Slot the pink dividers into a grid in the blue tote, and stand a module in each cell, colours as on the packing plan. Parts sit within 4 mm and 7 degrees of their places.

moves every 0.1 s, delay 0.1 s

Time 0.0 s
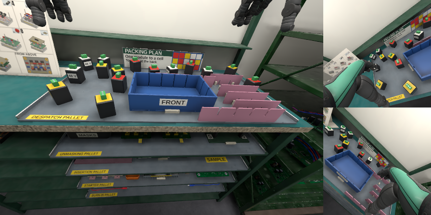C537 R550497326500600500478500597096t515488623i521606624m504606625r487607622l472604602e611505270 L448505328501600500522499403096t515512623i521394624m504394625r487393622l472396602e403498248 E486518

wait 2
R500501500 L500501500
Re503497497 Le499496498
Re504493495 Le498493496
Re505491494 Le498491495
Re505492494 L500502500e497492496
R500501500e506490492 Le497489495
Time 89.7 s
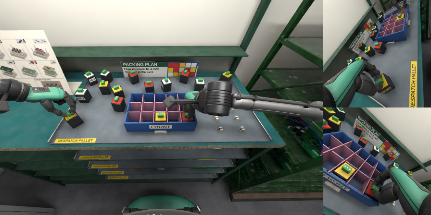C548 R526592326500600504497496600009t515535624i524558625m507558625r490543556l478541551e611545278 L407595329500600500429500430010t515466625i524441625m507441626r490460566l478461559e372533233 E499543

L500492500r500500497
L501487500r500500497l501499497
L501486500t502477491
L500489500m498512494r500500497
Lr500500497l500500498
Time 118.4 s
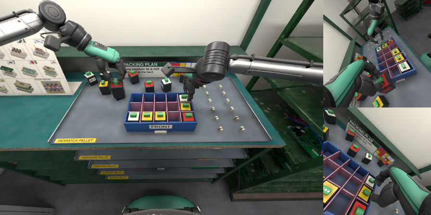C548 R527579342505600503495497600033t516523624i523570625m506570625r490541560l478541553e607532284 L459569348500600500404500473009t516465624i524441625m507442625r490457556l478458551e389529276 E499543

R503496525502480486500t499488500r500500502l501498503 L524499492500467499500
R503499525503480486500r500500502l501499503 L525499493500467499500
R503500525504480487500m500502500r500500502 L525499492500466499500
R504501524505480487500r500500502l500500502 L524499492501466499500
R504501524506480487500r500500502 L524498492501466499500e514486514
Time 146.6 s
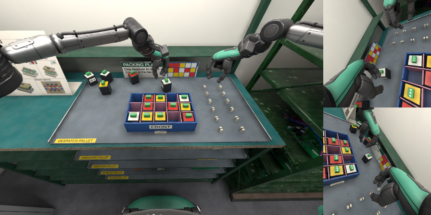C548 R556574360500600500435500576025t515526625i524567626m506566626r490540566l479540559e617523271 L500579374494600505428499430025t515473625i524433626m507433626r490460565l479462559e422527299 E499543

L518505526503530501500
L512511518503522501500
L506516510502513500500
L501512504
L500505501501501500500
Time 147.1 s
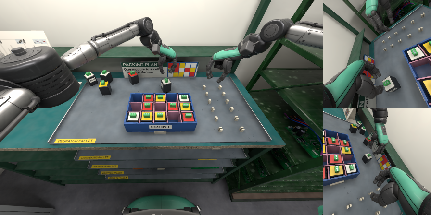C548 R556574360499600500435500576025t515526625i524567626m506566626r490540566l479540559e617523271 L508584385496599511405499468025t515473625i524433626m507433626r490460566l478461559e444535303 E499543

hold
hold
hold
L499507501501500500500
L498515501
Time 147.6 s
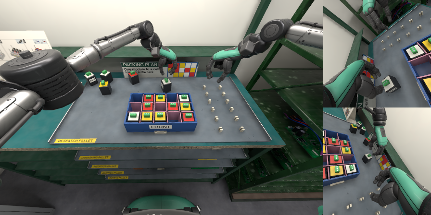C548 R556574360499600500435500576025t515526625i524567626m506566626r490540566l479540559e617523271 L508585386496599512405500469025t515473625i524433626m507433626r490460566l478461559e444536303 E499543

L498519501
L499518501t500497500i500505500m500503500
L500516500t500494500i500507500m500506500
L501512500
Lt500495500i500507500m500506500
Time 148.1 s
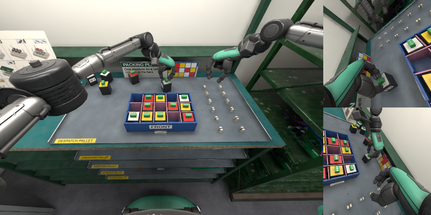C548 R556574360499600500435500576025t515526625i524567626m506566626r490540566l479540559e617523271 L507594386496599513405500469017t515469625i524438626m507437626r490460566l478461559e445540302 E499543

L500502500t500495500i500502500m500506500
Lt500500499m500506500
Lt500496499i499505499m500503499
Lt501487495i499509497m499506496r500500498l501500499
L499500500t502478493i498512496m499508495r500500497l501500497
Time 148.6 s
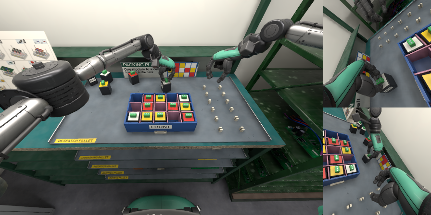C548 R556574360499600500435500576025t515526625i524567626m506566626r490540566l479540559e617523271 L508595386496599513405500469011t515468625i524442626m507442626r490460566l478461559e446541302 E499543

L499497500t503475491i498512495m499510495
L499493500r500500497
L500488500i498512495r500500497l501500498e496491500
L500485499l501499498
L500489499r500500497l500500498
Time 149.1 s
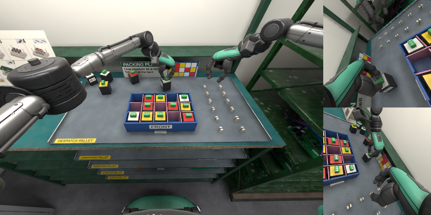C549 R556573360499600500435500576025t515526625i524567626m506566626r490540566l479540559e617523271 L507592386496599513405500468009t515466624i524443626m506442625r490460562l479461556e445539302 E499543

Lr500500497l500500498
L500498500
Lm499510495r500499497l500499498
L500497499
L500488499
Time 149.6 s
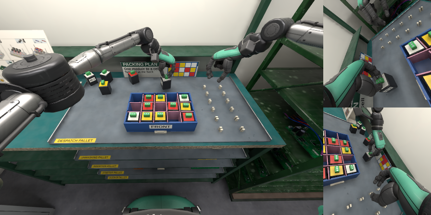C549 R556573360499600500435500576025t515526625i524567626m506566626r490540566l479540559e617523271 L507590386496599513405500469009t515466624i525443626m506442625r490460558l479460553e445538302 E499543

L500476499
L500461498r499499499l500499499
L500454495500497500500
L502458485501490500500
L503468473500484500500r500498499e464475495
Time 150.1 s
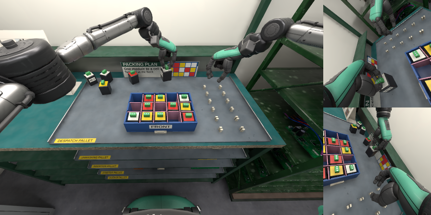C549 R556573360499600500435500576025t515526625i524567626m506566626r490540566l479540559e617523271 L508574385495599513406500465009t515466624i525443626m506442625r490458556l478459551e442532303 E499543

L503479463500478500500e461472491
L504489455500472500500e467470489
L507497448500469499500e476472489
L508500445500467499500e487472489
L508499445499466500500e500474493
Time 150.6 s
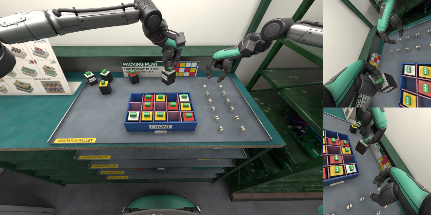C549 R556573360499600500435500576025t515526625i524567626m506566626r490540566l479540559e617523271 L510567363490599511431501427009t515466624i525443626m506442625r490457556l478459551e425518298 E499543

L508499446499466500500e511476496
L507500446500466500500e518479498
L507500446500467500500e523483500
L506504451500470500500e527489502
L505514462499476500500e527497504
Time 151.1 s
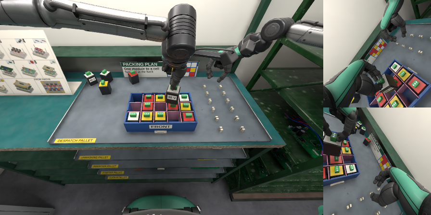C549 R556573360499600500435500576025t515526625i524567626m506566626r490540566l479540559e617523271 L513567335487599504484502401009t515466624i525443625m506442625r490457556l478459551e429506296 E499543

L504521475499484501500e521503505
L502522488e514508505
L501517496499498500500e506506503
L500509499
hold
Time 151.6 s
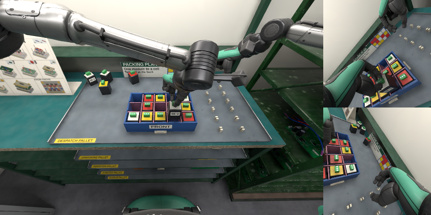C549 R556574360499600500435500576025t515526625i524567626m506566626r490540566l479540559e617523271 L514576326486599500504501400009t515466624i525443625m506442625r490457556l478459551e438507298 E499543

hold
hold
hold
L500503500500499500500
L500508500500498499500
L500511500
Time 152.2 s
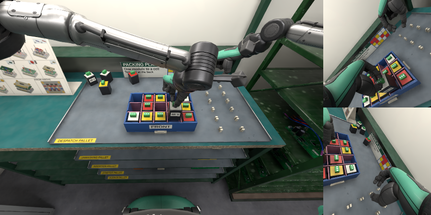C548 R556573360499600500435500576025t515526625i524567626m506566626r490540566l479540559e617523271 L514577326486599500504501400009t515466624i525443625m506442625r490457556l478459551e438507298 E499543

L500512500i496513495
L500518499
L500523499
L500523500
L500519500
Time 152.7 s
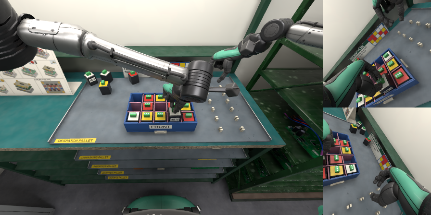C548 R556573360499600500435500576025t515526625i524567626m506566626r490540566l479540559e617523271 L514586326487599500505501400009t515466624i523443626m506443625r490457556l478459551e439512300 E499543

L500514500e505503501
L500510500e503503501
L500504500e501503501
Re500498501 L500502499e501501500
Le500500500
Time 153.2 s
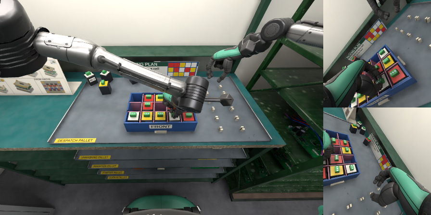C549 R556573360499600500435500576025t515526625i524567626m506566626r490540566l479540559e617523271 L514592326487599500505501400009t514466624i523443626m506443625r490457556l478459551e441514301 E499543

hold
hold
Lt503482494i499509497m500507497
L500499500t501494498i500503499m500502499
Lt500501500i500499500m500499500
L500498500t500501500i499499500m500499500
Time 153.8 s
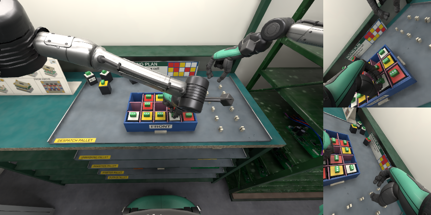C549 R556573360499600500435500576025t515526625i524567626m506566626r490540566l479540559e617522271 L514592326487599500505501400009t515467625i524443626m506442625r490457556l478459551e441515300 E499543

L500493500t500502500i499498500m500498500
L500486500t500502500i500498500m500498500
L500477499t500505500i500493500m500494500r500501501l500501501
L497472501500501500500i500492500m500493500r500501502l501502503
L486472508500506500500i500494500r500502506l501502505e478483492
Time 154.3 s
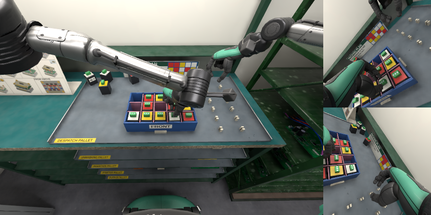C549 R556573360499600500435500576025t515526625i524567626m506566626r490540566l479540559e617522271 L514587326487599500505501400017t514471625i523439626m506439625r490457556l478459551e440512300 E499543

L473477516500512501500r500501504l500501503e460487489
L462486522500517501500t501500500r500503504l500500502e448496486
L456496525499520500500r500501505l500500502e444506483
L454498527499521500500e443507478
L454500527500522500500e448509475
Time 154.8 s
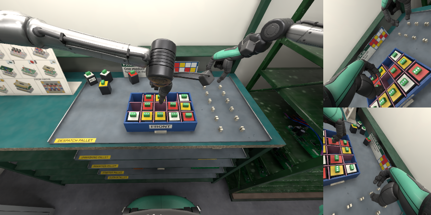C548 R556573360499600500435500576025t515526625i524567626m506566626r490540566l479540559e617522271 L500578335487599503482500402026t515474625i523433626m506433625r490461562l478461556e419509294 E499543

L455500526500522500500l500500502
L455500526500521500500r500500501
L455500527500521501500
L455500527500522501500l501500501
L455499527500522500500
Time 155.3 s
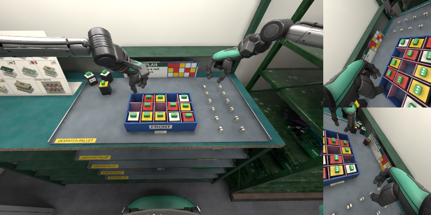C548 R556574360499600500435500576025t515526625i524567626m506566626r490540566l479540559e617522271 L476578349489599507446500416026t515474625i523433626m506433625r490460566l478461559e396515281 E499543

L455500527500522500500
L454500527500522501500
L455500527500522501500
L455499527500522500500
L456499527500522500500e510512514
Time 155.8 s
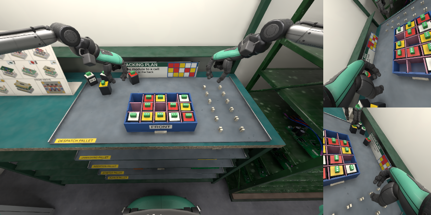C548 R556574360499600500435500576025t515526625i524567626m506566626r490540566l479540559e617522271 L452578364492599511418500442026t515474625i523433626m506433625r490460566l479461559e390523276 E499543

L456500527500522501500e517508519
L458500526500521501500
L464505522500518500500
L472511517501514500500
L483515510501508501500
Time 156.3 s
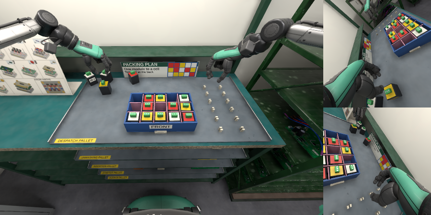C548 R556573360499600500435500576025t515526625i524567626m506566626r490540566l479540559e617522271 L430579377497599512403500476026t515474625i523433626m506433625r490460566l479461559e400529286 E499543

L492515504
L497510501
hold
L500500500500500500500
hold
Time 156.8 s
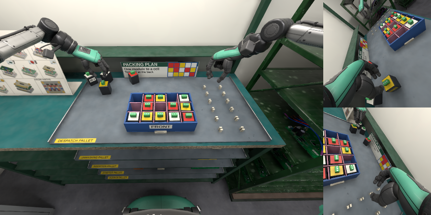C548 R556573360499600500435500576025t515526625i524567626m506566626r490540566l479540559e617522271 L426585380497599513401500483026t515474625i523433626m506433625r490460566l479461559e405532291 E499543

hold
hold
L499507499
L499514499
L499519500
L500518500501500500500t500496500i501505500m501503500
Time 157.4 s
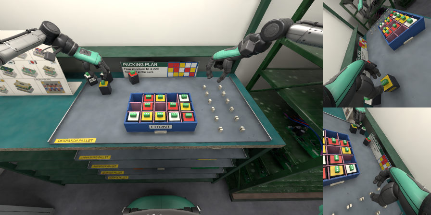C548 R556573360499600500435500576025t515526625i524567626m506566626r490540566l479540559e617522271 L426588380497599513401500483026t515474625i523433626m506433625r490460566l479461559e405534291 E499543

L500516500t500494500i501507500m501505500
L500511500t500494500i500507500
L500506500t500494500i500507500m500505500
Lt500495500i500502499m500505500
Lt500495500i500501499m500505500
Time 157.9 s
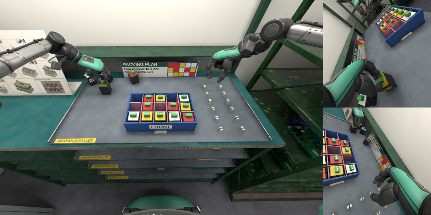C548 R556573360499600500435500576025t515526625i524567626m506566626r490540566l479540559e617522271 L426595380498599514401500483014t515467625i524440626m507438625r490460566l479461559e406537291 E499543

Lt500498499i500504499m500501500
Lt501490497i499509498m499504498r500500499l500500499
L500500499t502481493i498513497m499508496r500500497l500500497
L500497499t502475490i497514495m499511494
L500493500m499510495r500500497
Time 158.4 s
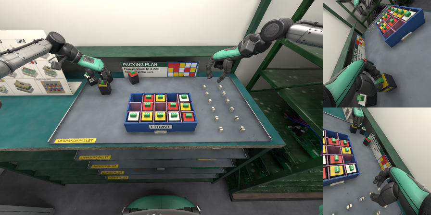C548 R556573360499600500435500576025t515526625i524567626m506566626r490540566l479540559e617522271 L426595380497599514401500483010t515466625i524443626m506441625r490460565l479461558e406537291 E499543

L500488500t503475490i497513495m499511495r500500497l501499498
L500485500r500500497l501499498e499490500
L500488499r500500497l501499498
Lr500500497l500500498
hold
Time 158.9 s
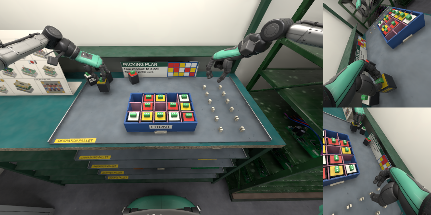C548 R556573360499600500435500576025t515526625i524567626m506566626r490540566l479540559e617522271 L426590380497599514401500483009t514465625i524443626m506441625r490460561l479460554e405534290 E499543

Lr500499497l500500498
L500498500
L500489500
L500477499t504476491i497514495r499499499l500499499
L501463499500499500500
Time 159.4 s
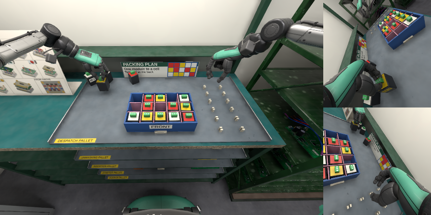C549 R556573360499600500435500576025t515526625i524567626m506566626r490540566l479540559e617522271 L426587380498599514401500483009t514465625i524443626m506441625r491459557l479460552e405534290 E499543

L503455497500497500500
L511457490500490500500r500498499l500499499
L519465483500483500500e470480474
L527478476500476500500e467483467
L533490471500471499500e470484466
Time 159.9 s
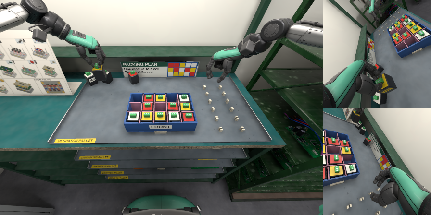C549 R556573360499600500435500576025t515526625i524567626m506566626r490540566l479540559e617522271 L431568375495599513406500466009t515466625i525443626m506441625r490457556l478458551e397525284 E499543

L537498468500468499500
L539499468500468498500
L539499468500468498500
L538499469500468498500
L538499469500467499500
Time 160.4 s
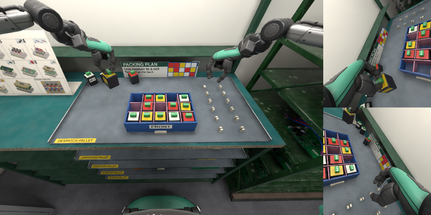C548 R556573360499600500435500576025t515526625i524567626m506566626r490540566l479540559e617522271 L450567359490599509439501421009t515466625i525443626m506441625r490457556l478458551e387517270 E499543

L537499469500467499500e514482511
L537499470501467498500e522478517
L536500471501467499500
L531507475501472499500
L523517481500479499500
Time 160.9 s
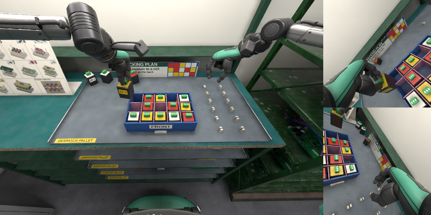C548 R556573360499600500435500576025t515526625i524567626m506566626r490540566l479540559e617522271 L469567343488599504493503400009t515466625i525443626m506441625r490457556l478458551e395508276 E499543

L513522489500488499500
L505521496500495500500
L501514499
Lt505475490i496515494m500510495
hold
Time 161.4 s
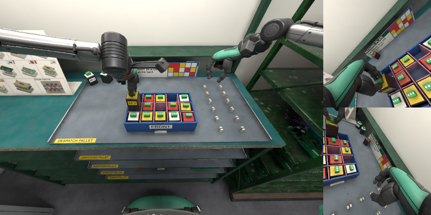C549 R556573360499600500435500576025t515526625i524567626m506566626r490540566l479540559e617522271 L474577339488599502508503400009t515466625i525443626m506441625r490457556l478458551e403508284 E499543

hold
hold
hold
L500503500500500499500
L500508499500500498500
L500511499
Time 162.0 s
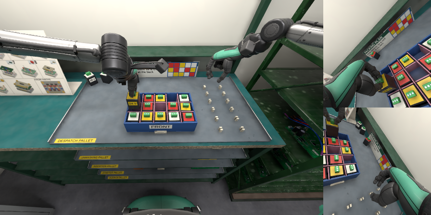C548 R556573360499600500435500576025t515526625i524567626m506566626r490540566l479540559e617522271 L474578339489599502508503400009t515466625i524443626m507441625r490457556l478458551e403508284 E499543

L500512500e502501502
L500518500
L501523500501500500500
L501523500
L500520500
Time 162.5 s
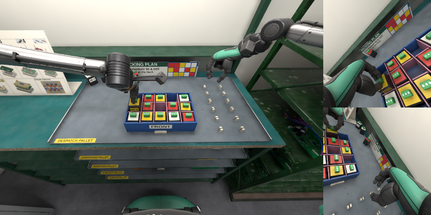C548 R556573360499600500435500576025t515526625i524567626m506566626r490540566l479540559e617522271 L474587339489599502508503400009t515466625i524443626m507441625r490457556l478458551e403511286 E499543

L500515500
L500511499
hold
hold
L500499500
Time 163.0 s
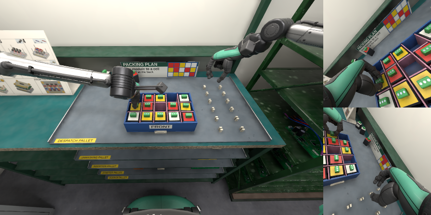C548 R556573360499600500435500576025t515526625i524567626m506566626r490540566l479540559e617522271 L474593339489599502508503400009t515466625i524443626m507441625r490457556l478458551e404515288 E499543

hold
Lt503481494i498511496m499507497
Lt501494498i499504499m500503499
L500498500t500501500i500499500m500499500
Lt500501500i500499500m500499500
L500497500t500501500i500498500m500498500
L500492499t500502500i500498500m500498500
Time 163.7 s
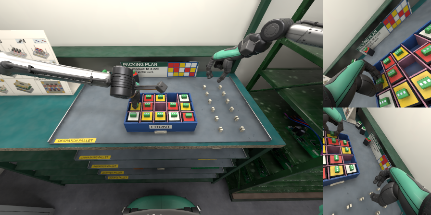C548 R556573360499600500435500576025t515526625i524567626m506566626r490540566l479540559e617522271 L474593339489599502508503400013t515468625i524441627m507440625r490457556l478458551e404515287 E499543

L500485499
L500477499t500506499i499491499m500493499r500501502l500501501e498486494
L500471501499501501500t500510499i500487499m500488500r500502506l501502505
L498472510499507505500t500515500i500484499m500483500r500501505l500502504
L496478519499514510500t500516500i500484499m499483500r500501503l501502504
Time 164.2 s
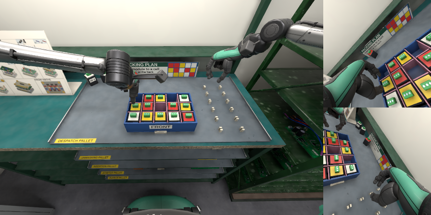C548 R556574360499600500435500576025t515526625i524567626m506566626r490540566l479540559e617522271 L474583340488599502506503400030t515475624i524431626m507430625r490459559l478460553e404511285 E499543

L494488526500520513500t500511500m499490500r500500502l500501504
L493496528501522514500i500494500r500500502l501501504
L492500528502522514500r500500502
L492501527504522514500r500500502e504499502
L492501527505522514500r500500502l500500501e502499501
